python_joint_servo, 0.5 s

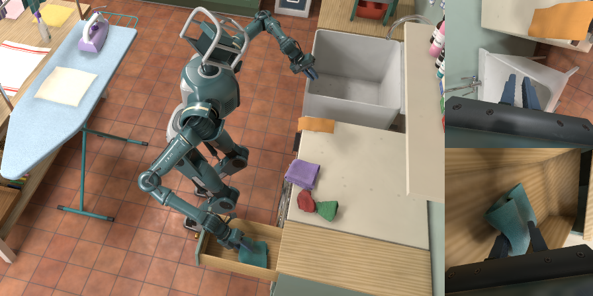R joints 125 133 -139 106 -105 30 -109, 324 -561 757, 74 -5 -67, 67 -4 74, 34. L joints 94 69 -78 131 64 -78 -29, 475 252 1029, 70 -3 -72, -72 2 -70, 14. Torso joints 328. Base. Camera 399 -1351 2458, -14 60 -79, 97 23 0
right.servo_j([2.180, 2.323, -2.432, 1.847, -1.828, 0.521, -1.905])
right.gripper.move(0.034)
left.servo_j([1.644, 1.203, -1.360, 2.279, 1.110, -1.367, -0.505])
left.gripper.move(0.014)
torso.move(0.328)
base.move(0.000, 0.000, 0.000)

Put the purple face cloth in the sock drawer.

right.servo_j([2.093, 2.308, -2.312, 1.924, -1.871, 0.675, -1.800])
